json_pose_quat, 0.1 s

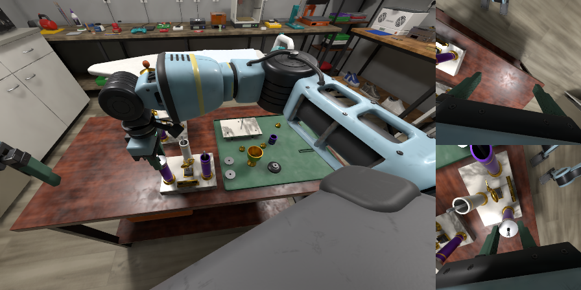R 508 14 156, 0 0 -100, -93 38 0, 38. L 477 265 246, 0 0 -100, 0 100 0, 110. Base. Head -26 49. Camera 207 -34 513, 59 -28 -76, -44 -90 0
{"right": {"position": [0.508, 0.014, 0.156], "rotation": [0.003, 0.558, -0.830, 0.001], "gripper": 0.038}, "left": {"position": [0.477, 0.265, 0.246], "rotation": [0.000, 0.000, -1.000, 0.000], "gripper": 0.110}, "base": [0.000, 0.000, 0.000], "head": [-0.451, 0.859]}

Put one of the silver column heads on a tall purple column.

{"right": {"position": [0.508, 0.014, 0.155], "rotation": [0.003, 0.558, -0.830, 0.000], "gripper": 0.053}}
